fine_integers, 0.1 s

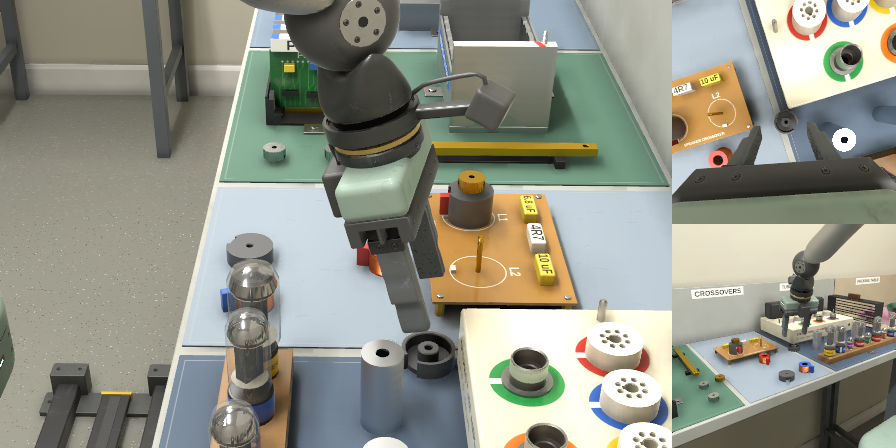R 509 54 68, 28 -6 -96, -21 -98 0, 62. Camera 457 -603 531, -2 85 -53, 100 2 0
50883,5398,6783,30615,-3309,4417,6198

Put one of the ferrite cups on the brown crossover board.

51132,5063,5390,30639,-3600,4110,6198
